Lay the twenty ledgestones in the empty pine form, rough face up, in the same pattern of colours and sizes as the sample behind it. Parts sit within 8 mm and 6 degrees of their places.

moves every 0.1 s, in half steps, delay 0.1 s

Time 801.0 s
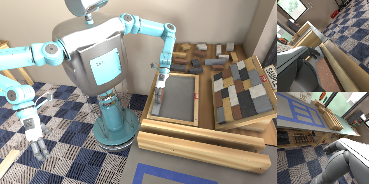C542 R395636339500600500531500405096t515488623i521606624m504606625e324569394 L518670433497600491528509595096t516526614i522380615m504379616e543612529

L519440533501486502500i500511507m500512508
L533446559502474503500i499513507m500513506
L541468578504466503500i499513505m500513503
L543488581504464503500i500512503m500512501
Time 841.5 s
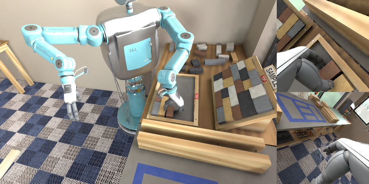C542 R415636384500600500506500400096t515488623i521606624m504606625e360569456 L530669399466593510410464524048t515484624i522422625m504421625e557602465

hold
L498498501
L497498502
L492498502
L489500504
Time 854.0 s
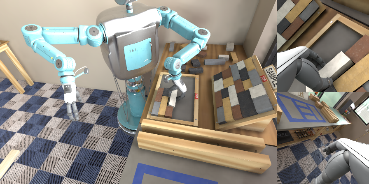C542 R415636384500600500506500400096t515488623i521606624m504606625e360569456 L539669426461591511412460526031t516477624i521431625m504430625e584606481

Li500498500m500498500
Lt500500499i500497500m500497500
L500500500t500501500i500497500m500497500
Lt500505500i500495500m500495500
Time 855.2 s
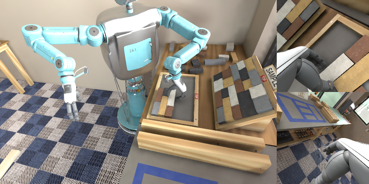C542 R415636384500600500506500400096t515488623i521606624m504606625e360569456 L538668426461591511412459526045t515484624i522423625m504423625e584606481

L488500502
L490500503
hold
hold
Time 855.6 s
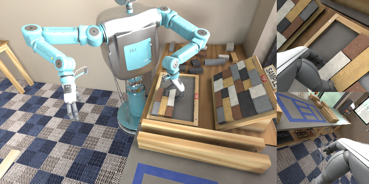C542 R415636384500600500506500400096t515488623i521606624m504606625e360569456 L536668427461591511412460526045t515483624i522423625m504423625e583606480

Li499500500
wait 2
L502474499t500506500i500494500m500494500e503480496
L509450504t500511500i500487500m500487500
L536448528500500496500t500515500i500484500m500483500
L563466559501502493500i500490500m500490500
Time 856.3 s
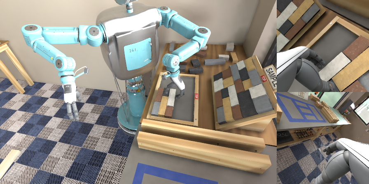C542 R415636384500600500506500400096t515488623i521606624m504606625e360569456 L536663427461591511412460526057t515489624i521416625m504417625e584603480

L577482576501502493500
L580494581502502495500e566486580
L580498581502502495500e563482588
L582500580501504493500
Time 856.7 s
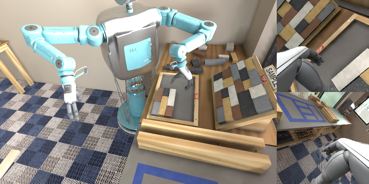C542 R415636384500600500506500400096t515488623i521606624m504606625e360569456 L551658441466593511411464527078t515499624i521407626m504407625e597600494

L582500580502504492500
L581500583502502492500
L580500581502502492500
L580500581501502493500
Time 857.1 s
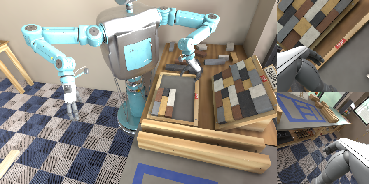C542 R415636384500600500506500400096t515488623i521606624m504606625e360569456 L569658458471595512409468529078t515499624i521407626m504407625e607597515

L580500581501502493500
L580500581502502492500
L580500581502502492500
L582500580501502493500
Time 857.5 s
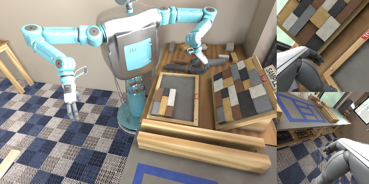C542 R415636384500600500506500400096t515488623i521606624m504606625e360569456 L586658475476596513408473530078t515499624i521407626m504407625e611594539

L582500580501502493500
L582500580501504493500
L580500581502504492500
L580498581502502492500
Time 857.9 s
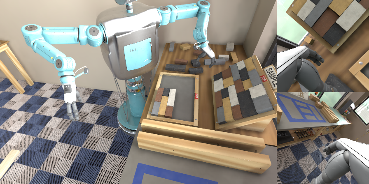C542 R415636384500600500506500400096t515488623i521606624m504606625e360569456 L603658492481597514408478532078t515499624i521407626m504407625e606589564

L580500581501502493500e454482581
L582500580501502493500e453484575
L582500580501502493500e455484559
L580500581501502493500e458486549
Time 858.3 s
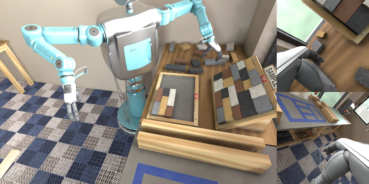C542 R415636384500600500506500400096t515488623i521606624m504606625e360569456 L620658509487598515407482533078t515499624i521407626m504407625e596584581

L580500581501502493500e462488542
L582498580500502491500e468490532
L581500583502502492500e476490523
L580500581502502492500e480492518
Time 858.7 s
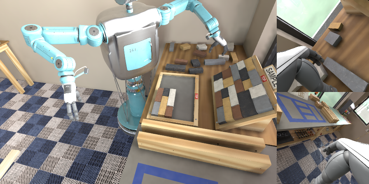C542 R415636384500600500506500400096t515488623i521606624m504606625e360569456 L637658527492598515407487535078t515499624i521407626m504407625e588581590

L582500580501502493500e486492512
L580500581501502493500e492496507
L580500581502504492500e500498500
L580500581501504490500e508500493
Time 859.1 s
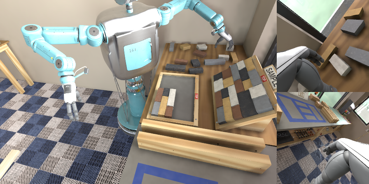C542 R415636384500600500506500400096t515488623i521606624m504606625e360569456 L653658542496599516407490536078t515499624i521407626m504407625e586580592

L582504580501502490500e514506488
L581506578502502492500e520514482
L577510576502502492500e522522478
L571514573501502493500
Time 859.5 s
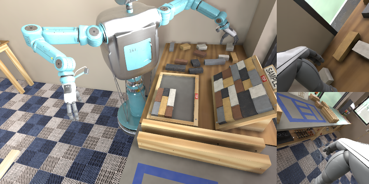C542 R415636384500600500506500400096t515488623i521606624m504606625e360569456 L670659559502599517407496538078t515499624i521407626m504407625e588581590

L557512560502502495500
L542506543502502495500
L524502523
hold
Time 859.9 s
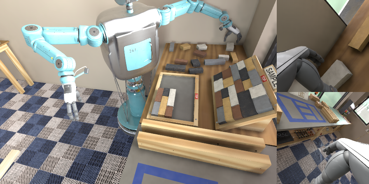C542 R415636384500600500506500400096t515488623i521606624m504606625e360569456 L684661573507598517408499539078t515499624i521407626m504407625e593587585

hold
hold
L498526501502502499500t500494500i500504500m500505500
L501550502
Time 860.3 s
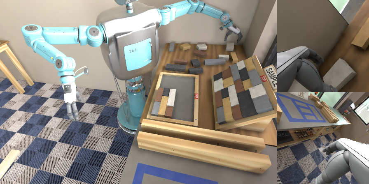C542 R415636384500600500506500400096t515488623i521606624m504606625e360569456 L685661574507598517408500539078t515499624i521407626m504407625e594588584

L503550501t500494500i500504500m500505500
L502536499t500495500i500504500m500505500
L498524501t500495500i500504500m500505500
L498518501t500495500i500504500m500505500
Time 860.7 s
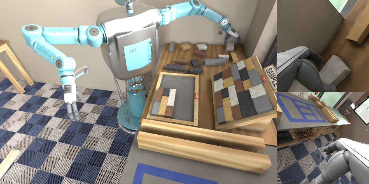C542 R415636384500600500506500400096t515488623i521606624m504606625e360569456 L686670574508598518409500540065t515493624i521412625m504413625e597591580

L500514500t500495500i500505500m500505500
Lt500496500i500505500m500505500
L500502500t500496500i500505500m500505500
Lt500501500i500505500m500500499
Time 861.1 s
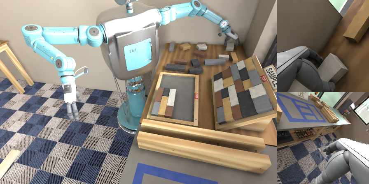C542 R415636384500600500506500400096t515488623i521606624m504606625e360569456 L686673574508598518409500540054t515487624i521418625m504418626e597592579

Lt500497500i500503500m500502499
Lt501485498i500509499m500506499
Lt502474495i500515497m500509498
Lt502471494i500518497m500510498
Lt502470494i500519497m500512498
Lt502471493
hold
L500488500
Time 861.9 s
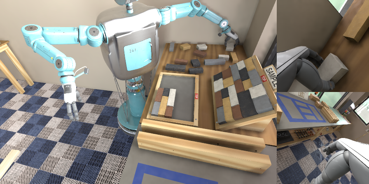C542 R415636384500600500506500400096t515488623i521606624m504606625e360569456 L685673574508598518408500540050t515485624i522421625m504420625e597592579

L500464500
L492438491500502500500
L476416474
L457422453
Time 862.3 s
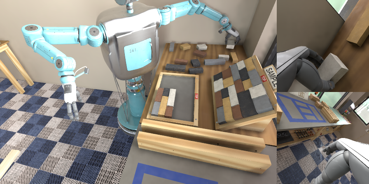C542 R415636384500600500506500400096t515488623i521606624m504606625e360569456 L684665573507598518409499541050t516485624i522420625m504420625e595589582

L441448432e462456539
L431476417500502500500e468468529
L426490413e474484524
L421498413498502501500
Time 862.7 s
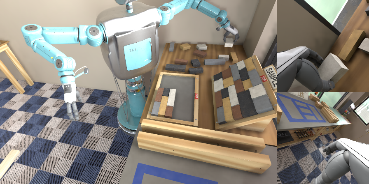C542 R415636384500600500506500400096t515488623i521606624m504606625e360569456 L672656559508598519409499542050t516485624i522420625m504420625e588580590

L422498415498504501500
L424498414
L424498414498502501500
L423498412498502501500
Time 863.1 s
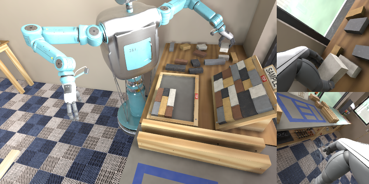C542 R415636384500600500506500400096t515488623i521606624m504606625e360569455 L656656541508598518410500543050t516485624i522420625m504420625e585579593

L422498415e514516488
L424498414500502500500e521518481
L424498414500504500500e530514472
L423498417e538514461
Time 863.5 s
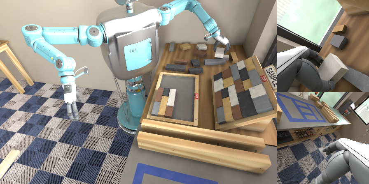C542 R415636384500600500506500400096t515488623i521606624m504606625e360569456 L640656523509598518411500545050t516485624i522420625m504420625e588581590

L423498417e543520453
L422498415498502501500
L424498414
L422498415501504502500
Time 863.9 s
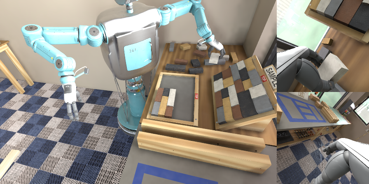C542 R415636384500600500506500400096t515488623i521606624m504606625e360569456 L623656505509598517411500546050t516485624i522420625m504420625e596585581

L423498417
L423498417
L424498414500502500500
L424498414e529522376
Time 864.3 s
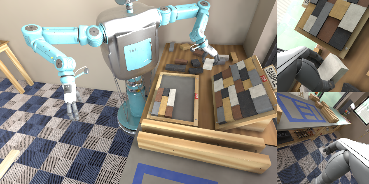C542 R415636384500600500506500400096t515488623i521606624m504606625e360569456 L607656488509598518412500547050t516485624i522420625m504420625e607590561

L424498414500504500500e516518369
L422496415e506514368
L422498418
L424498414498502501500
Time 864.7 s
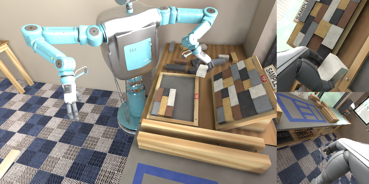C542 R415637384500600500506500400096t515488623i521606624m504606625e360569456 L591656470510598518413500549050t516485624i522420625m504420625e611594533

L422498415498504501500
L422498415e461502382
L422500415e451478381
L426504418500502500500e443464385
